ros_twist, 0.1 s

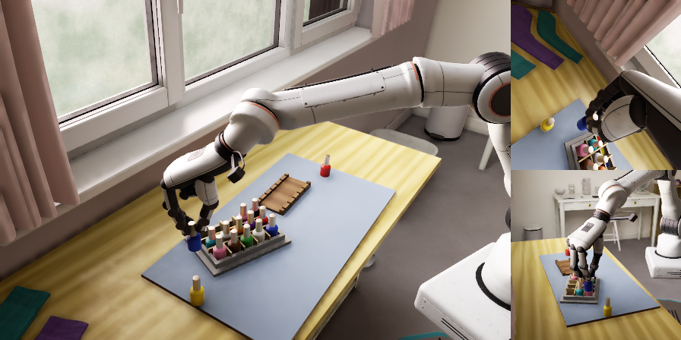R 480 600 156, 0 -3 -100, 70 71 -2, 4, tips 20 51 177, 34 76 179, 9 77 178, -14 58 81, -31 59 73. Camera -210 923 782, 69 -48 -54, -55 -83 3

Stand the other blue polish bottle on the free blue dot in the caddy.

twist: {linear: {x: 0.119, y: -0.195, z: 0.057}, angular: {x: -0.15, y: -0.06, z: 0.00}}
gripper: {position: 0.000}
thumb: {thumb_x: 0.000, thumb_y: 0.000, thumb_z: 0.000}
index: {index_x: 0.000, index_y: 0.000, index_z: 0.000}
middle: {middle_x: 0.000, middle_y: 0.000, middle_z: 0.000}
ring: {ring_x: 0.000, ring_y: 0.000, ring_z: 0.000}
little: {little_x: 0.000, little_y: 0.000, little_z: 0.000}
